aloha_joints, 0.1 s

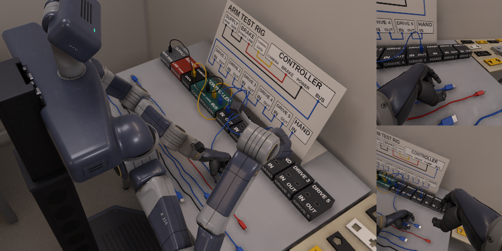R joints 89 81 -46 108 100 -93 25, 385 -339 313, 0 34 -94, 100 1 0, 15, tips 15 26 124, 15 68 125, 7 43 74, -10 41 66, -22 39 60. L joints -8 38 -76 92 -2 -65 109, 376 -237 43, 0 -67 -75, -100 -1 2, 14, tips 15 -26 124, 15 -68 125, 7 -43 74, -10 -40 66, -21 -39 59. Torso joints 538. Base. Camera -115 -774 1117, 35 57 -74, 85 -53 0
[-0.134, 0.670, -1.326, 1.611, -0.040, -1.129, 1.907, 0.15, 0.015, -0.026, 0.124, 0.015, -0.068, 0.125, 0.007, -0.043, 0.074, -0.010, -0.040, 0.066, -0.021, -0.039, 0.059, 1.559, 1.408, -0.810, 1.888, 1.739, -1.624, 0.443, 0.15, 0.015, 0.026, 0.124, 0.015, 0.068, 0.125, 0.007, 0.043, 0.074, -0.010, 0.041, 0.066, -0.022, 0.039, 0.060, 0.538, 0.000, 0.000, 0.000]

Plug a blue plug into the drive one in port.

[-0.156, 0.676, -1.316, 1.587, -0.040, -1.121, 1.916, 0.15, 0.015, -0.026, 0.124, 0.015, -0.068, 0.125, 0.007, -0.043, 0.074, -0.010, -0.040, 0.066, -0.021, -0.039, 0.060, 1.559, 1.408, -0.810, 1.887, 1.739, -1.624, 0.441, 0.15, 0.015, 0.025, 0.124, 0.015, 0.068, 0.125, 0.007, 0.043, 0.074, -0.010, 0.041, 0.065, -0.021, 0.039, 0.060, 0.538, 0.000, 0.000, 0.000]
